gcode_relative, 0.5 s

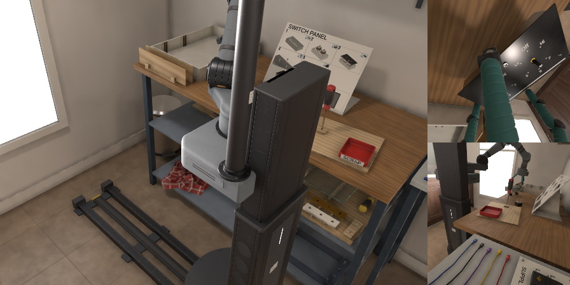R 426 -389 945, 8 16 -98, -92 40 -1, 126. Base. Camera -528 802 1745, 52 -60 -60, -73 -68 5

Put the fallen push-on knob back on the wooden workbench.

G91 G1 X14.1 Y2.9 Z-62.1 A-0.5 B-0.7 C0.6 S118.0
